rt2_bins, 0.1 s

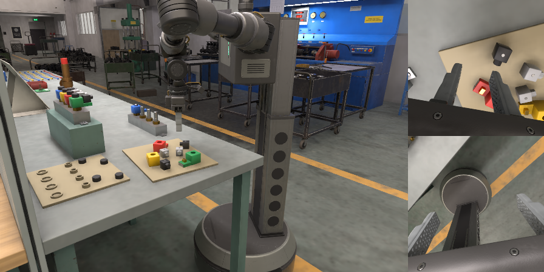R 334 -194 1163, 0 0 -100, 0 -100 0, 110. L 358 281 931, 0 -1 -100, 5 100 -1, 40. Base. Camera 394 1306 1253, -12 -94 -33, -99 13 0

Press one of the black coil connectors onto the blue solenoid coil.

0 128 128 128 128 128 128 0 124 135 126 129 127 121 162 128 128 128
